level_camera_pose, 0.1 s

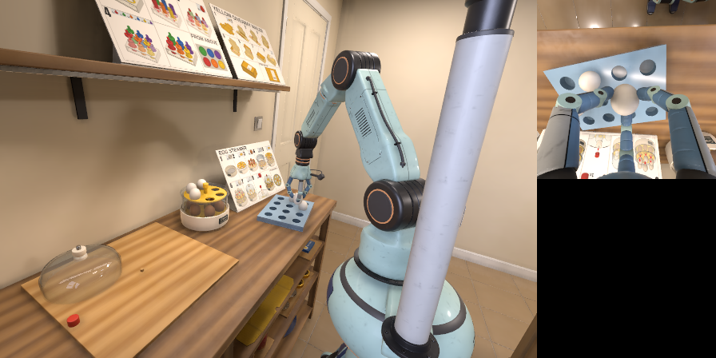R 163 424 984, 0 100 1, -88 1 -48, 36, tips 0 -29 146, 21 13 146, -21 12 146. Base. Camera 540, 3 34 94, 100 -8 0
R541606496500600501412501452036t500500500i500500500m500500500 B500500500

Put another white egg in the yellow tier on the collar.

R531598493499600501411500453021t500509497i488493495m512493495
